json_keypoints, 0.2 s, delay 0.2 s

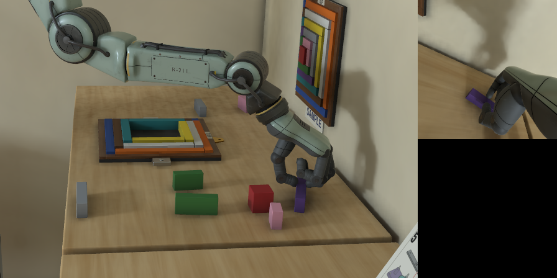R 701 287 15, 0 0 -100, 87 48 0, 5, tips 22 37 129, 24 70 131, 8 53 84, -13 49 75. Base. Camera 1295 -821 542, -57 75 -33, 79 61 5
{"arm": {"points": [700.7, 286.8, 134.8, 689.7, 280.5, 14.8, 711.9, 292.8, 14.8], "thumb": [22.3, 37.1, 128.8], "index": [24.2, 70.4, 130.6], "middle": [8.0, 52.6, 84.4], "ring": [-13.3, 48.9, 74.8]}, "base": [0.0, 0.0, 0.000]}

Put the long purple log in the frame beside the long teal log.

{"arm": {"points": [698.2, 286.9, 149.1, 689.6, 281.9, 29.1, 707.1, 291.6, 29.2], "thumb": [23.2, 44.9, 125.7], "index": [25.2, 63.9, 127.6], "middle": [8.1, 52.6, 78.4], "ring": [-13.3, 50.0, 70.3]}}
